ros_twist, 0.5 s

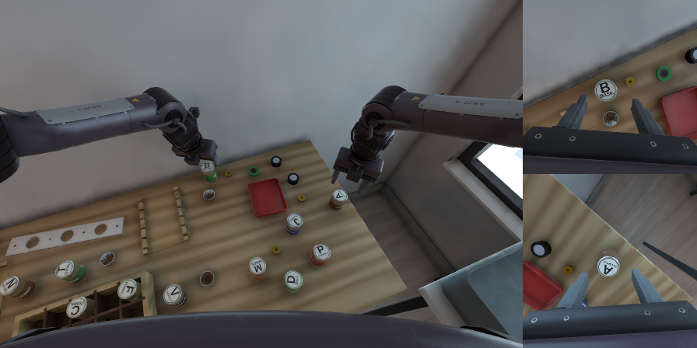R 523 -261 132, 0 1 -100, -42 -91 -1, 66. L 615 170 133, 30 -5 -95, -17 -98 0, 66. Base. Head 0 55. Camera 135 -13 748, 57 0 -82, 0 -100 -1

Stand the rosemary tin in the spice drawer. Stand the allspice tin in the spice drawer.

right_twist: {linear: {x: 0.000, y: 0.002, z: 0.000}, angular: {x: 0.00, y: 0.00, z: 0.00}}
right_gripper: {position: 0.066}
left_twist: {linear: {x: 0.000, y: 0.002, z: -0.001}, angular: {x: 0.00, y: 0.00, z: 0.00}}
left_gripper: {position: 0.066}
cmd_vel: {linear: {x: -0.002, y: 0.006}, angular: {z: 0.001}}
head: {pan: 0.00, tilt: 0.00}
